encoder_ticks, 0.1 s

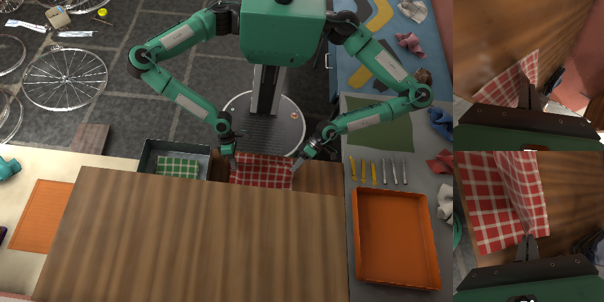R joints 100 40 -123 115 -128 42 1, 594 -124 71, 46 28 -84, 88 -1 48, 2. L joints 63 54 -88 120 27 -37 155, 581 124 74, 62 -52 -59, 60 -17 78, 2. Torso joints 578. Base. Camera 1161 -70 1277, -46 -7 -88, -13 99 -1
3183,2498,646,3354,595,2528,2065,2,2761,2663,1050,3416,2352,1627,3810,2,578,0,0,2048

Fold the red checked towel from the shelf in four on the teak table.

3146,2515,652,3390,504,2548,2121,1,2667,2675,1099,3438,2263,1635,3783,0,578,0,0,2048
